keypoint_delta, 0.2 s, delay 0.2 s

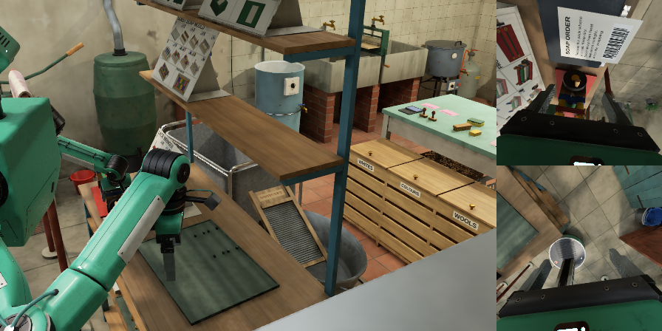R -158 611 811, 0 100 0, 5 0 -100, 110. L -536 951 1665, -23 85 47, -90 0 -44, 89. Base. Camera 1957, 0 44 90, 100 0 0

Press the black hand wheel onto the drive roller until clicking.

R499500500501500499501500499 L493428475523524452523524452
